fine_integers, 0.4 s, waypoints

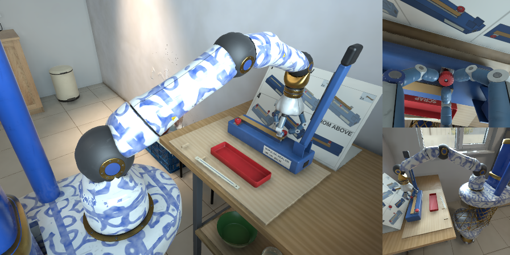R 673 -11 845, -1 1 -100, -26 -96 0, 29, tips 0 -23 132, 19 11 133, -19 11 133. Base. Camera -44 -425 1355, 50 68 -54, 80 -60 -1
67345,-1084,84465,-31092,4183,162,2855,0,-2254,13249,1897,1122,13258,-1930,1106,13253,0,0,0

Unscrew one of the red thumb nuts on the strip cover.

67373,-1090,84366,-28270,13628,46,2863,0,-2259,13251,1897,1125,13272,-1908,1088,13268,3,-1,0
